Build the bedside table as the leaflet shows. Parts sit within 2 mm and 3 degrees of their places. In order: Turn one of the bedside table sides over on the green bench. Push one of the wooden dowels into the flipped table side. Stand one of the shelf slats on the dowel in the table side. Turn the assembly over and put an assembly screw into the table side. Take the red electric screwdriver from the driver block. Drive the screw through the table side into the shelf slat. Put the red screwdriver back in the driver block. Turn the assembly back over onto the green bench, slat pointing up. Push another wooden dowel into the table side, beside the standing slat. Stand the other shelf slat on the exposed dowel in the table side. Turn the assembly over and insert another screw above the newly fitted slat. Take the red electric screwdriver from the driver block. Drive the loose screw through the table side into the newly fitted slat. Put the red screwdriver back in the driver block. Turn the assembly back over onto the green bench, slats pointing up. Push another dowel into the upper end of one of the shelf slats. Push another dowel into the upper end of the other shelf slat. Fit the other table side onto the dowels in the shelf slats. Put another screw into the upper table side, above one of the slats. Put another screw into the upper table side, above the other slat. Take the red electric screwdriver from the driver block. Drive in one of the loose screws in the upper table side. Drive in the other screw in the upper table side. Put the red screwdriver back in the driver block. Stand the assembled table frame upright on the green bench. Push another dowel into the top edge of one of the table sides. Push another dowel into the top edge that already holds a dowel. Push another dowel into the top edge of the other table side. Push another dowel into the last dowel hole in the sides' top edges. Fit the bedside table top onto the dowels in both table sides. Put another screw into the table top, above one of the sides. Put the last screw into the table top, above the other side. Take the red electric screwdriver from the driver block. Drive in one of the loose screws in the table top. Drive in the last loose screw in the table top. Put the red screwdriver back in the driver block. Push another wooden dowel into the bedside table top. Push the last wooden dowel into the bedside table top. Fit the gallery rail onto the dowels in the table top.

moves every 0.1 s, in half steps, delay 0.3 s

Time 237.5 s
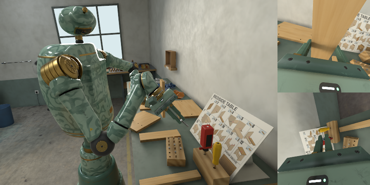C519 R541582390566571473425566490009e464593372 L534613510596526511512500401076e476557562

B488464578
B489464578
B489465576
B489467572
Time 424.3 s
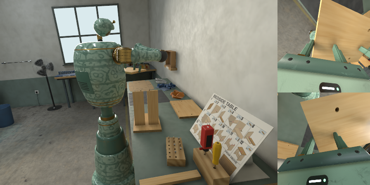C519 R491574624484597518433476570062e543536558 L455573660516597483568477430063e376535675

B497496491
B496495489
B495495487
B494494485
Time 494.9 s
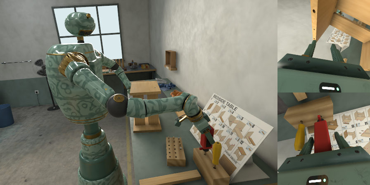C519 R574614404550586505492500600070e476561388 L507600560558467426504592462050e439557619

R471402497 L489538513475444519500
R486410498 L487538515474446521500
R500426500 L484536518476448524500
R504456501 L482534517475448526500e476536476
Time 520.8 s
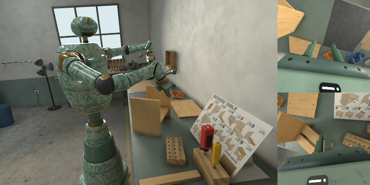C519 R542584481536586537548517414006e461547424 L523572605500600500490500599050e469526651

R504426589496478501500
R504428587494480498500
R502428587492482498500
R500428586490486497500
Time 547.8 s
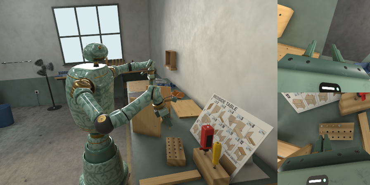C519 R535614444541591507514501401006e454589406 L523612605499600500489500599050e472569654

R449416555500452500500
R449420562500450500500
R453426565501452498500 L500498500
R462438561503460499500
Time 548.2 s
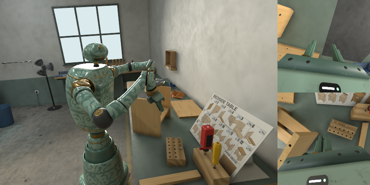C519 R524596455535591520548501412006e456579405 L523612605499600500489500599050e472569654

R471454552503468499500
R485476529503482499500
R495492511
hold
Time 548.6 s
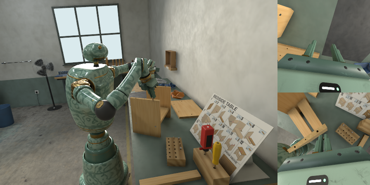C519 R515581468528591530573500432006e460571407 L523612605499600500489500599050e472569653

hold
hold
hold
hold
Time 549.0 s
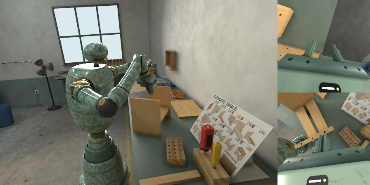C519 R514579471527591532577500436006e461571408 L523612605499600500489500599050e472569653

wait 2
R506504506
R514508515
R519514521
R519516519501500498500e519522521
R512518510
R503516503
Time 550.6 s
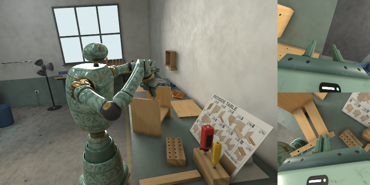C519 R518587475528590533577499436006e464578412 L523612605499600500489500599050e472568653

hold
R498498499500500500510
R498498499500500500509
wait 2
R500496500
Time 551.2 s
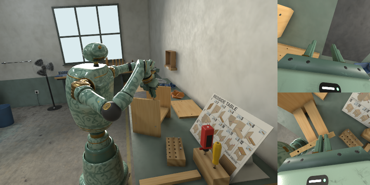C519 R518587475528590533577500436016e464578412 L523612605499600500489500599050e472568653

R500482500
R499468502
R499476502
R500492500
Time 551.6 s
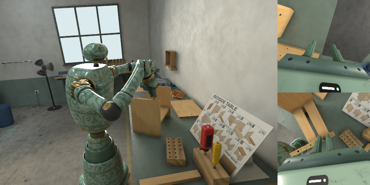C519 R518586475528590533577500436015e464577412 L523612605499600500489500599050e472568653

hold
R500498500500500500485
hold
hold
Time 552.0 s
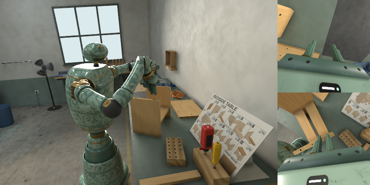C519 R518582475528590533577500436015e465574412 L523612605499600500489500599050e472568653

hold
R498502499
R497506501
R499512502
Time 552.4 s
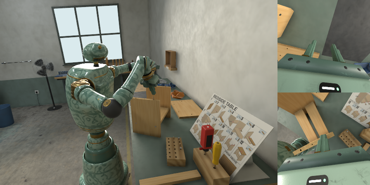C519 R519582475528590533577500436000e465574412 L523612605499600500489500599050e472568653

R500520500
R500524500
R499526502
R499530502
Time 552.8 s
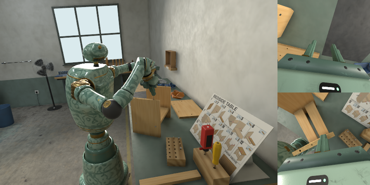C519 R519585475528590533577499436000e464576412 L523612605499600500489500599050e472568653

R499530502
R499526502
R499528502
hold
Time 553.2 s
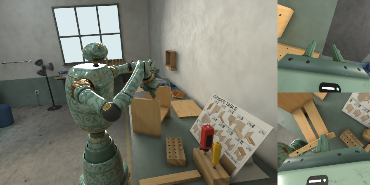C519 R519588475529590533576499435000e463579412 L523612605499600500489500599050e472568653

hold
R501512498
R499492496
R507468483499506504500
R516452467500516500519
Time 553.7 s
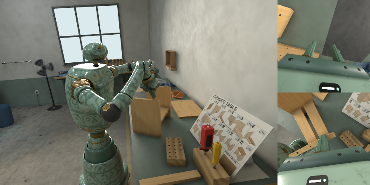C519 R519588475530590533576499436000e463580412 L523612605499600500489500599050e472568653

R531482441500530500500
R547528418500542500500
R555562412499546502500
R554576421499546502500
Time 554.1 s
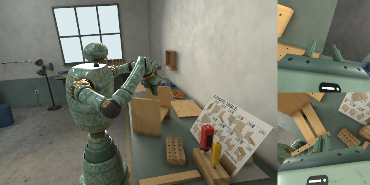C519 R521582470531590531571500429019e464574411 L523612605499600500489500599050e472568653

R551584432497546501500
R546590439497546501500
R545596443498544499500
R543598444498544499500
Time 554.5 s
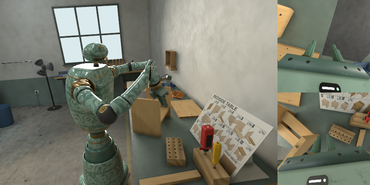C519 R533595452537591519543501410019e459580408 L523612605499600500489500599050e472568653

R540598445498544499500
R539596449499542497500
R533584456499536496500
R523564465497528495500
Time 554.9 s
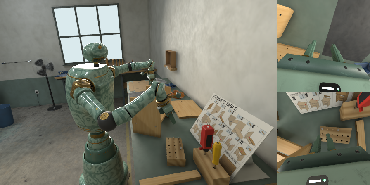C519 R544619438540592503507501400019e458592411 L523612605499600500489500599050e472568653

R512534481497516497500
hold
R499500502
R499500502
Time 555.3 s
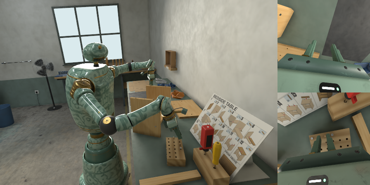C519 R549632430541591494487500401019e458597413 L523612605499600500489500599050e472568653

hold
hold
hold
hold
hold
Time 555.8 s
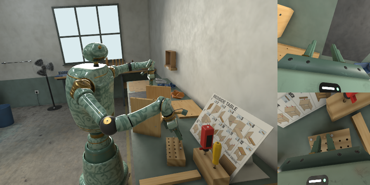C519 R549633430542591494486499401019e458597414 L523612605499600500489500599050e472568653

R502524501503500499500
R504546499
R503546499501500498500e493528510
R500534500
R500518500
hold
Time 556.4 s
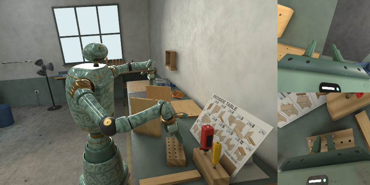C519 R550640430542590495486501401019e457601415 L523612605499600500489500599050e472568653

hold
R498500499500500500481
hold
hold
hold
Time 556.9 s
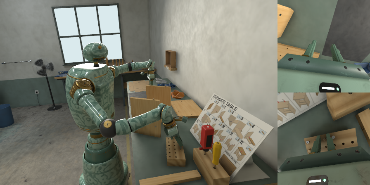C519 R550643430543590495486500401019e457602416 L523612605499600500489500599050e472568653

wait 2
R500482500
R497464501
R491434508500494500500
R483412516501486503500
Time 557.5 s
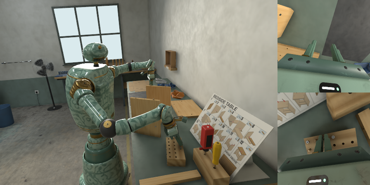C519 R550642430543590495486500401006e457602415 L523612605499600500489500599050e472568653

R458410535501470504500
R433420559501452504500
R420424567503444505500
R416426568503444505500
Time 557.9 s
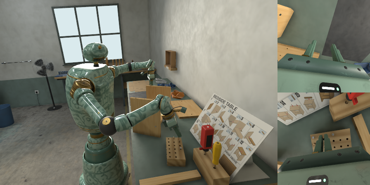C519 R546625434542591500498501400006e457596412 L523612605499600500489500599050e472568653

R416428568501444504500
R414428567501444504500
R413430565501444503500
R411430564501444503500
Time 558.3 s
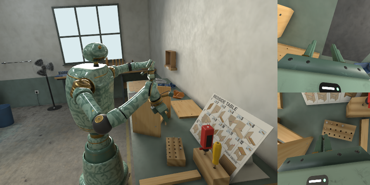C519 R528609449537591516538501407006e452589405 L523612605499600500489500599050e472568653

R410430566502444501500
R410432568502446501500
R411436571502446501500
R415440572503446499500
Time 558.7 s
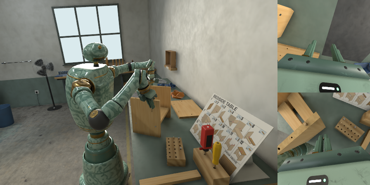C519 R510594463528591529572500430006e451581402 L523612605499600500489500599050e472568653

R427450565503454499500
R445464554503464499500
R469480532502478501500
R488492513502492501500
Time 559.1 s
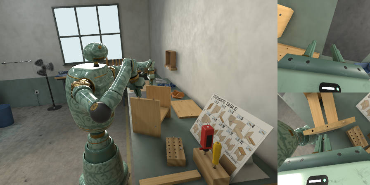C519 R492582478517591538592499461006e455572404 L523612605499600500489500599050e472568653

hold
hold
R500500500
hold
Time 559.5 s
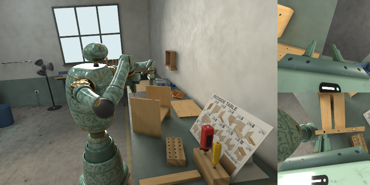C519 R488579482513591540595500470006e457571405 L523612605499600500489500599050e472568653

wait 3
R503504511
R508508521
R511514526
R509518524
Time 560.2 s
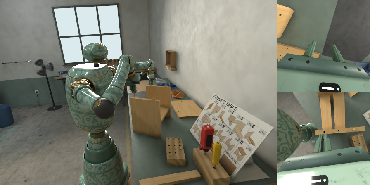C519 R488580483513590541595500470006e458571406 L523612605499600500489500599050e472568653

R504518514
R500516506
R497516501
R498514499
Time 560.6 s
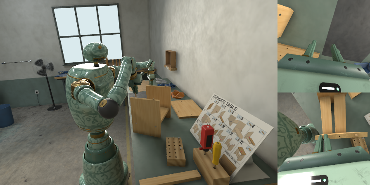C519 R491583487513591540595500470006e461573409 L523612605499600500489500599050e472568653

R500510500
R500508500
R500506500
hold
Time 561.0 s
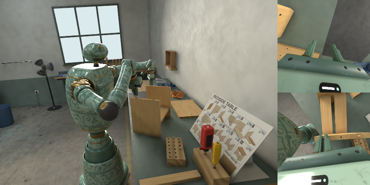C519 R490586488513590541595500470006e461576409 L523612605499600500489500599050e472568653

hold
hold
hold
R500498500500500500510
R500498500500500500509
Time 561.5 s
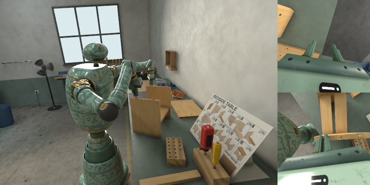C519 R490587488513590541595500470006e461577409 L523612605499600500489500599050e472568653

R497494501
R497480501
R499468502
R499476502
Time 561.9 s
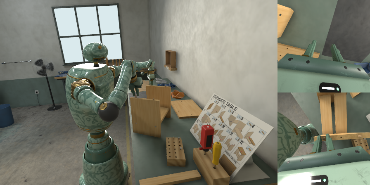C519 R491587488513590541595500470015e461577409 L523612605499600500489500599050e472568653

R500492500
hold
R500500500500500500485
hold
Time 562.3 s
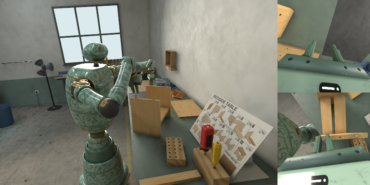C519 R490582488513590541595500470015e462573409 L523612605499600500489500599050e472568653

hold
hold
R498500499
R498506499
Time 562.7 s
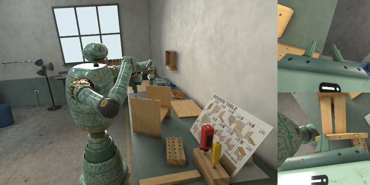C519 R491582488513590541595500470000e462573410 L523612605499600500489500599050e472568653

R498512499
R500520500
R499524502
R499526502
R499530502
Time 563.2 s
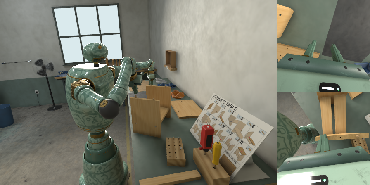C519 R491584488513590541595500470000e462575409 L523612605499600500489500599050e472568653

R499528504
R499528504
hold
R499530504
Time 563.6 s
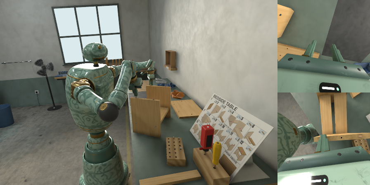C519 R491588488514590541595499470000e461578409 L523612605499600500489500599050e472568653

hold
hold
R503500499500500500510 L503500499
R503500499500500500505
hold
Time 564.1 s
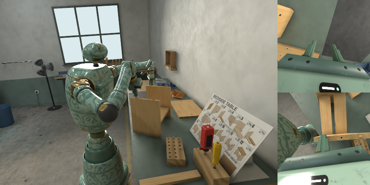C519 R491588488515590541595498469000e461578409 L523612605499600500489500599050e472568653

hold
hold
hold
R497468501499500502500 L519508479496504499500
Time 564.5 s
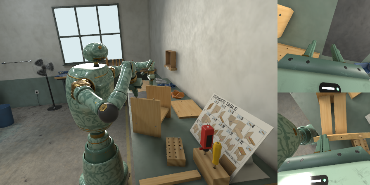C519 R491588488515590541595498469000e461578409 L523612605499600500489500599050e472568653

R497440501499498504500 L541518456491508495510
R500452500 L561528437487512494500
L573532427486514491500
R498498499 L580534418487516489500
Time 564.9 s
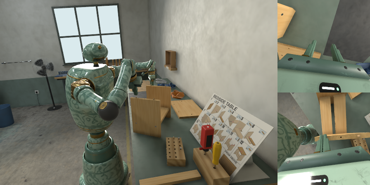C519 R491582488513590541595500470000e462572409 L528614600500600497492503600060e476570651

L579534416487516489500
L579534416485514487500
L578534418486514485500
L578536418486514483500
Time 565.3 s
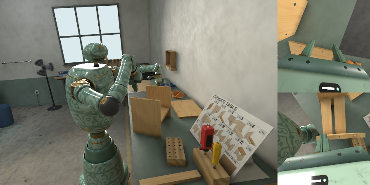C519 R491579488513590541595500470000e462570410 L544621583505599487504513599060e489576639

L577536415486514483500
L576534413489512482500
L574534412489512482500
L574532412490512480500
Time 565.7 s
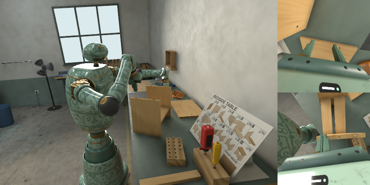C519 R491579488513590541595500470000e462570410 L562629566512596476516522596060e498584623

L569532413492510479500
L555528423494508479500
L542522440495506482500
L523510467497504489500
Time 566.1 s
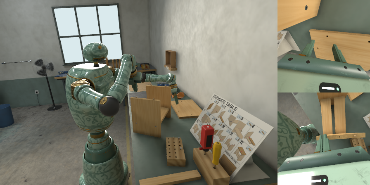C519 R491579488513590541595500470000e462570410 L576635549520593468526526593060e503588609

hold
hold
hold
hold
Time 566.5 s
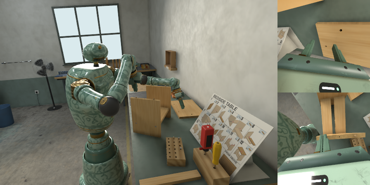C519 R491579488513590541595500470000e462570410 L583639539528589465532526591060e505590594

B502503504
B506507512
L501500503 B511513521
B515517528
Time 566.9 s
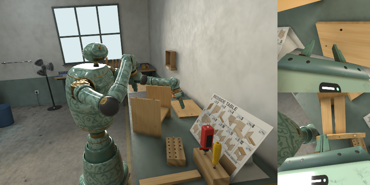C519 R491579488513590541596500471000e463570410 L583639539528589465532525591060e505590596

B517521533
B519523537
B520525538
B520524538
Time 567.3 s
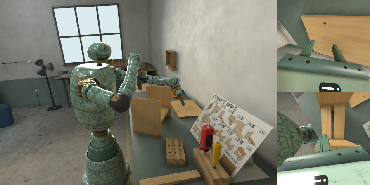C519 R501580502509590542598500478000e480571421 L589639560531589467525526594060e507590609

B518523536
B516520533
B513516527
B510512519
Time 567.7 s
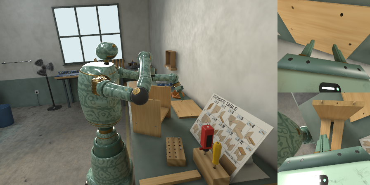C519 R514580523504590543599500490000e501570440 L595639590534589471514526596060e507590630

B506507510
hold
hold
hold
